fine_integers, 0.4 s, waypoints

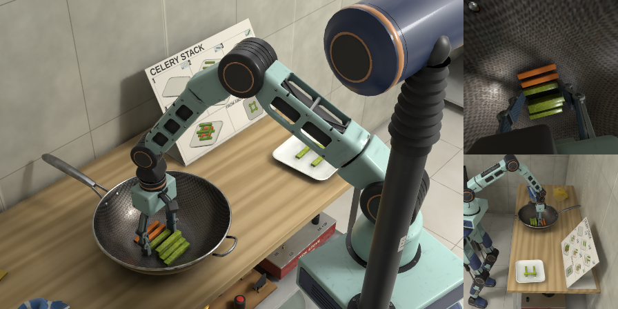R 490 281 24, -1 0 -100, 31 -95 0, 81. Base. Camera -525 738 1204, 64 -43 -64, -56 -83 0
48968,28143,2446,-31011,-5000,81,8102,0,0,0

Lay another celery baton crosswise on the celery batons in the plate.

48914,28060,3463,-31011,-4998,88,7697,4,5,2
